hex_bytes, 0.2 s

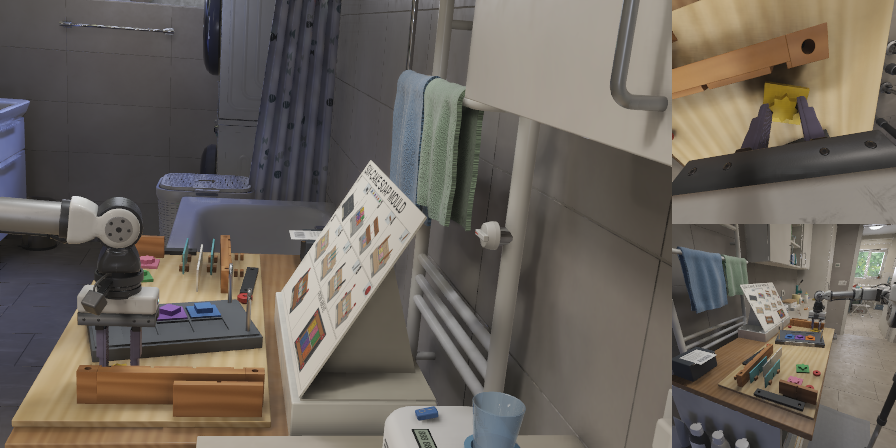R -291 515 1051, 0 100 0, -100 0 -10, 34. Camera 552, 2 25 97, 100 -7 0

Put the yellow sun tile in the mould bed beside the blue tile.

7B07C47298007FE7AAFFF
